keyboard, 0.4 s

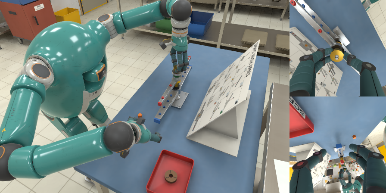R -13 551 459, 27 70 67, -85 -15 50, 58, tips 0 -38 146, 12 37 146, -12 37 147. L 121 481 742, 1 100 0, -33 0 94, 24, tips 0 20 145, 12 -20 145, -12 -21 146. Base. Camera 663, -2 66 76, 100 4 0

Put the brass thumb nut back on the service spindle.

L> d1 f1 s2 q5 z3 thumb 0 19 7 index 0 -15 4 middle 0 -17 5
